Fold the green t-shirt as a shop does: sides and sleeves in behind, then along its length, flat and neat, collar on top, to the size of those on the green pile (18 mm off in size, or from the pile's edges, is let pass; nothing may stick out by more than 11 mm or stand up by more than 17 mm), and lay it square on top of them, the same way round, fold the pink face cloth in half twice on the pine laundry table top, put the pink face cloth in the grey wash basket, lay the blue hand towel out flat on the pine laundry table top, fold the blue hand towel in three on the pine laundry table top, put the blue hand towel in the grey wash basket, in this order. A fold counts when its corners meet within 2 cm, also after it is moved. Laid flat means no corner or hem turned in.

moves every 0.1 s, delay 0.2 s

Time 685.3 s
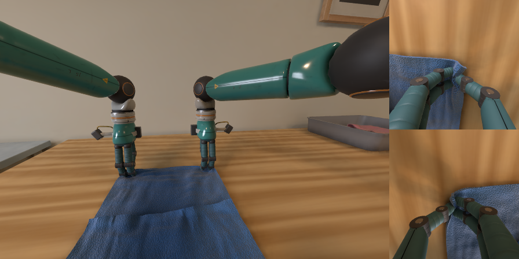C517 R508561346501600491515491402000t500493646i512507648m488504647e559493298 L451560340502600491485509598000t500509646i512493647m488493647e422479279 E491517

R501485493 L500485493
R502485488 L502484487e487482496
R503484484 L502484484e485481495
R503484482499500499500 L502484482
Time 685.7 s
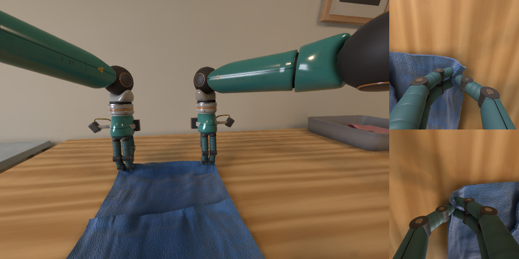C517 R509555344501600491515491402000t500493646i512507648m488504647e563490298 L451554337501600491485509598000t500508647i512493647m488493647e418474278 E491517

R503486481498500499500 L502486481498500500500
R503486482498500500500 L502487481
R503488481498500500500 L503488480497500500500
R503492480498500500500 L503491480
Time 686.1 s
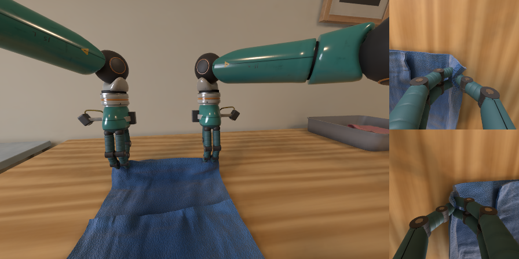C517 R510548335501599490515490402000t500493646i512507647m488504647e570488298 L453547328501600490485510598000t500508647i512493647m488493647e412467276 E491517

R504495479497500499500 L503494479497500499500
R503497478497500499500 L503497478497500499500
R503498478497500500500 L502498478497500500500
R504499477497500500500e511507497 L503499478497500500500
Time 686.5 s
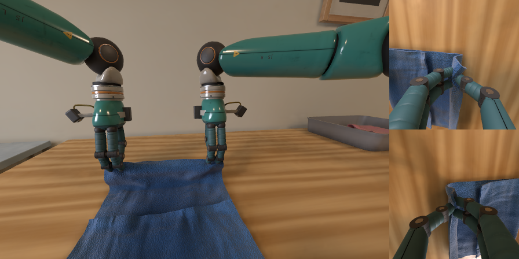C517 R512545325502599487515486402000t500493646i512507647m488504647e576488298 L454544318502599486485514598000t500508647i512493647m488493647e407464273 E491517

R504500478497500499500 L503500478
R504503478 L503502477498500499500
R503503479498500500500 L503503478497500499500
R504506478497500500500 L503506478497500500500
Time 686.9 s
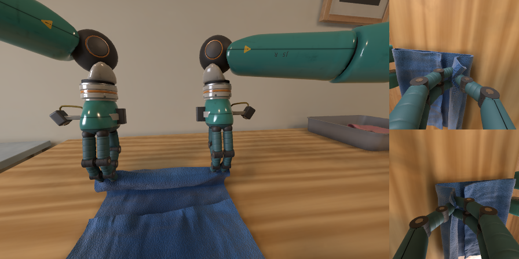C517 R513545315503599484515483403000t500493646i512507647m488504647e580490296 L456544308503599483485517597000t500508647i512493647m488493647e403462271 E491517

R504507479497500499500 L503507479497500500500
R503509480497500499500 L503508479
R503511480 L502511479497500499500
R503511481498500500500 L501512481
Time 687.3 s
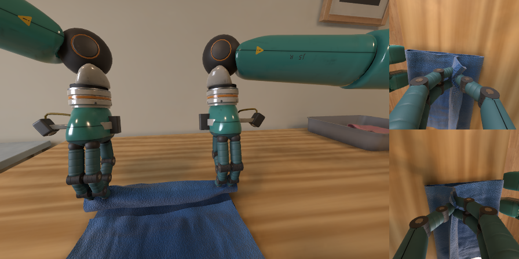C517 R515548307503598480515480403000t500493646i512507647m488504647e584493295 L457547300503598480485520597000t500508647i512493647m488493647e400463269 E491517

R503511484498500500500 L502511484498500500500
R503511487498500500500 L502510487498500500500e500501500
R502510490 L502510489
R501508492499500500500 L501508492499500500500
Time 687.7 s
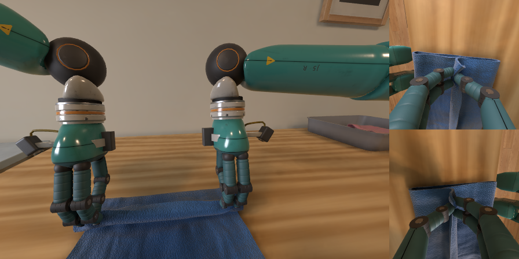C517 R516552299503597477515477404000t500493646i512507647m488504647e586497293 L458552293503597477486523596000t500508647i512493647m488493647e399465268 E491517

R501507494499500499500 L500506494
L500504497
R501502499
hold
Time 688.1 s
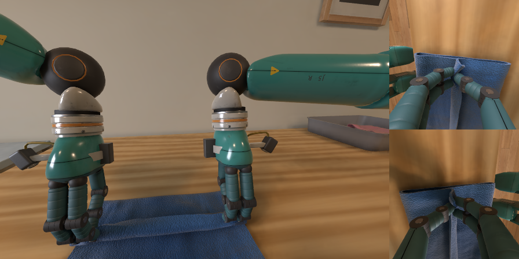C517 R516555297504597476515476404000t500493646i512507647m488504647e587498292 L458554290503597476486524596000t500508647i512493647m488493647e399466269 E491517

hold
R500499500 L500499499
R500497499 L500497498
R501495497 L500495498
R501493495 L500493496
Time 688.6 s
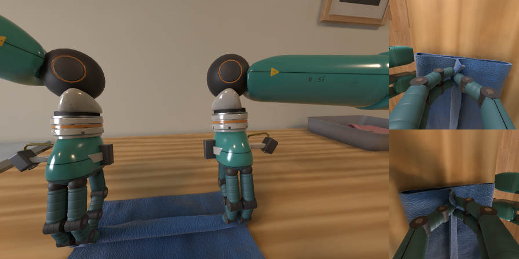C517 R516555297504597476515476404000t500493646i512507647m488504647e587498292 L458554290503597476486524596000t500508647i512493647m488493647e399465268 E491517

R501491493 L501491493
R501493491 L501493491
R502496491 L501496491
R502499490 L501498490
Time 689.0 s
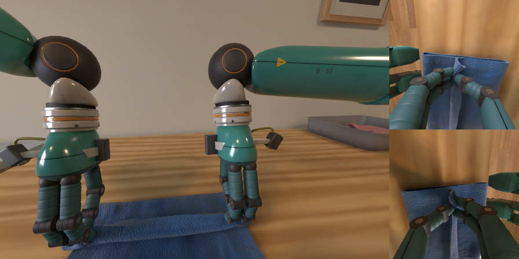C517 R517552294504597477515476404000t500493646i512506647m488504647e588497292 L459551287503597477486524596000t500508647i512493647m488493647e398463267 E491517

R502501489 L501500489
R502502488 L501502489
R502503489 L501503489
R502505490 L501505490
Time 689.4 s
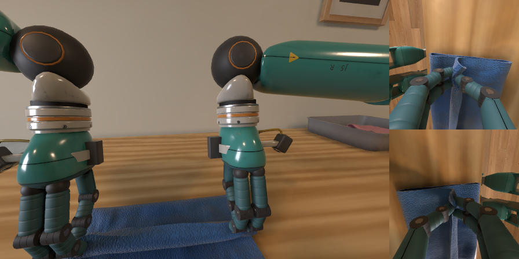C517 R518552288504597476515476404000t500493646i512506647m488504647e589498291 L459551282503597477486524596000t500508647i512493647m488493647e396463266 E491517

R501507491 L500507491
R501507494 L500507494
R501506496 L500506496
hold
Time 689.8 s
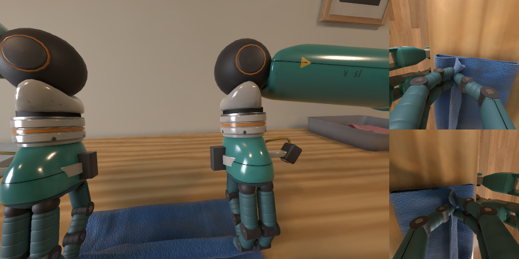C517 R518554285504597476515476404000t500493646i512506647m488504647e590499291 L460553279503597477486524596000t500508647i512493647m488493647e396464266 E491517

hold
hold
R501500498 L500500498
R502500495 L500500495
R502500494 L500500494
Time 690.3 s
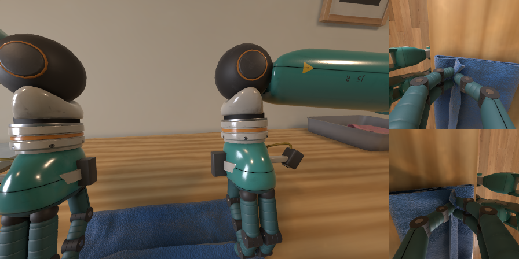C517 R518555284504597476515476404000t500493646i512506647m488504647e590500290 L460554278503597476486524596000t500508647i512493647m488493647e396464266 E491517

R502500494 L500500495
L500500497
hold
hold
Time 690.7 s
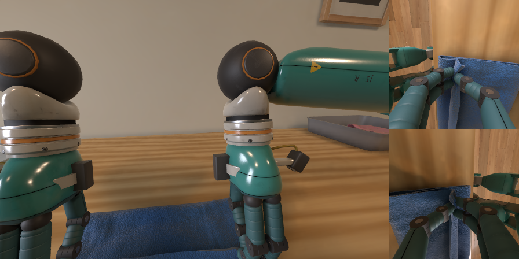C517 R519555282504597476515476404000t500493646i512506647m488504647e591500290 L460554276503597477486524596000t500508647i512493647m488493647e396464266 E491517

Rt500512494i500491496m500493497 Lt500487494m500510496
Rt500500498i500502500m500505500 Lt500499498i500498499m500498499
Rt500476501i500525502m500524502 Lt500523501i500476501m500476501
Rt500460500i500535501m500540501 Lt500537500i500464500m500464500
Rt500462500 L500500500t500535500
Rt500475498i500525498m500526498 Lt500525498i500475498m500475498
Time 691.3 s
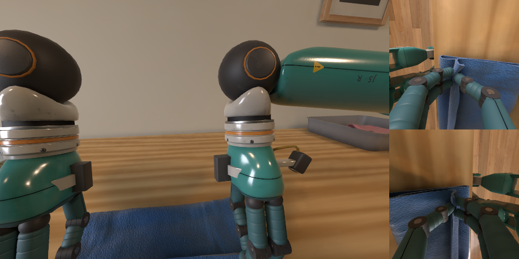C517 R519555282504597476515476404015t500483647i512516648m488515648e591500290 L460554276503597476486524596017t500517647i512483648m488483648e395464266 E491517

Rt500490498
Lt500505499i500493499m500493499
hold
hold
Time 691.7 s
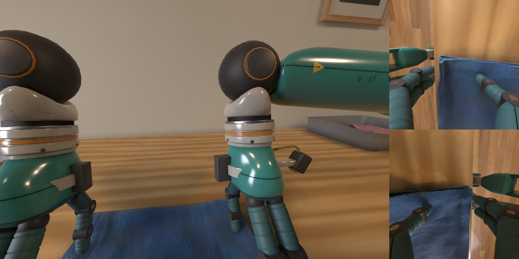C517 R519555282504597476515476404077t500451646i512546647m488546647e591500290 L460554276503597476486524596078t500548646i512453647m488453647e395464266 E491517

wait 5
R500499499 L500498500
R500497499501500501500 L500497499501500500500
R500496500502500501500 L500497499
R500497500 L500497499501500500500
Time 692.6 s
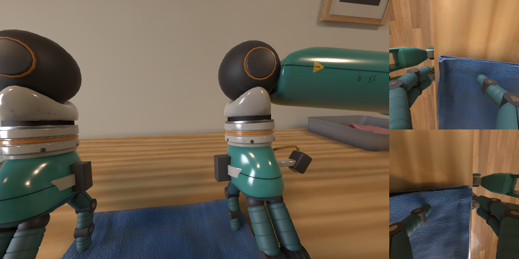C517 R519554282504597476515476404079t500451645i512548647m488548647e592500290 L460553276503597477486524596080t500549646i512452646m488452647e395464266 E491517

R500497499501500500500 L500496500502500500500
R500496499502500500500 L500496500
R501496500 L500497499501500501500
R501497500501500500500 L500497499502500501500
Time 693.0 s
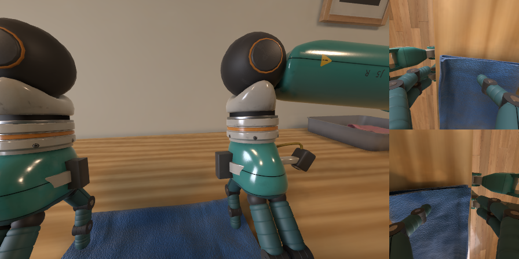C517 R519553282503598479515478403079t500451645i512548647m488548647e592499290 L460552276503598479486521597080t500549646i512452646m488452647e395463265 E491517

R500497500502500500500 L501497500
R500496500 L500496500501500500500
R500496499501500500500 L500496499501500500500
R500497499501500500500 L500497499502500500500
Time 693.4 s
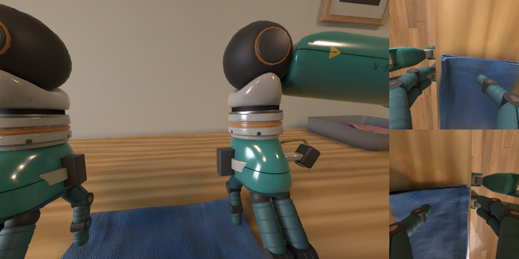C517 R519551282503598481515481403079t500451645i512548647m488548647e592498290 L460551276503598481485519597080t500549646i512452646m488452647e395461265 E491517

R500497499502500500500 L500497499
R500497500 L500497500501500500500
R500497500501500501500 L500497500502500500500
R500497499502500501500 L500497500
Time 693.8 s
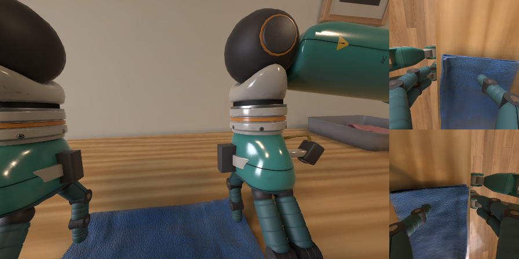C517 R519550281503599484515483403079t500451645i512548647m488548647e592497290 L460549275503599483485517597080t500549646i512452646m488452647e394460264 E491517

R500496499 L500496499501500501500
R500496499501500500500 L500496499501500501500
L500498500501500500500
L500500500
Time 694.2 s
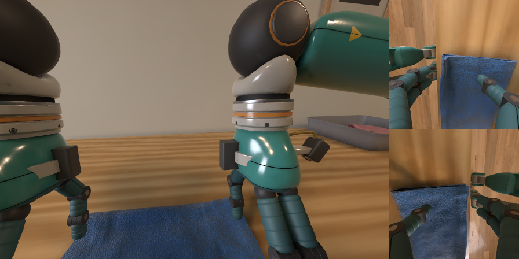C517 R519548281502599486515486402079t500451645i512548647m488548647e593497290 L460547275502599486485514598080t500549646i512452646m488452647e394459264 E491517

hold
hold
R500500503502500500500 L499500503501500500500
R500500506503500500500 L498500506503500500500
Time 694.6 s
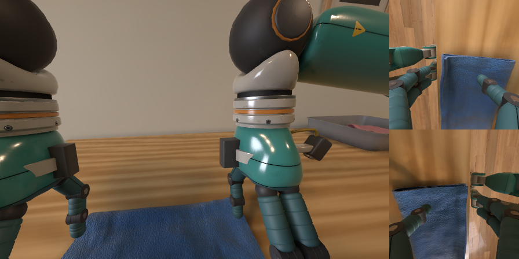C517 R519548281502599486515486402079t500451645i512548647m488548647e593497290 L460547275502599486485514598080t500549646i512452646m488452647e394459264 E491517

R501500508504500501500 L496500509505500501500
R501500510506500501500 L495500511506500501500
R501500509507500501500 L495500511507500501500e499494498
R501500508508500501500 L495501509508500501500
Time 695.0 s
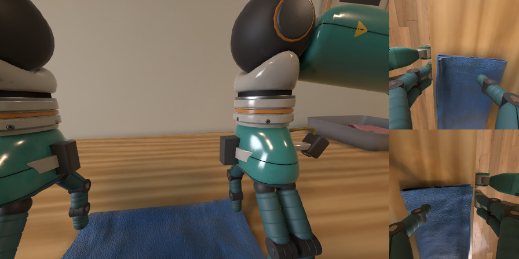C517 R519548285501600494515494401079t500451645i512548647m488548647e593496290 L458547280501600494485506599080t500549646i512452646m488452647e393458263 E491517

R502501506509500501500 L496501506509500501500
R502501504508500501500 L496501504508500501500
R501501502508500501500 L497501503508500502500
R501501502508500501500 L498501501508500502500
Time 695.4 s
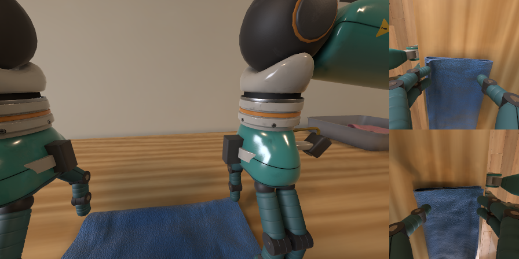C517 R520548288499600505515505401079t500451645i512548647m488548647e595495290 L457547282499600505485495599080t500549646i512452646m488452647e392457262 E491517

R501502501508500501500 L499501500508500501500
R501503499508500501500 L500503499508500501500
R501509495505500501500 L501508493505500501500
R501515492 L502514488502500500500
